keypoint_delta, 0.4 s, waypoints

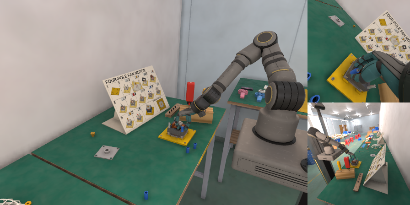R 143 504 858, -5 100 -2, -88 -4 48, 22, tips 12 23 104, 20 57 106, 6 57 105. Base. Camera 577, 0 40 92, 100 -1 0

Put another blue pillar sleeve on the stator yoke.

R501466490511499501497500495t500497500i500502499m500502500
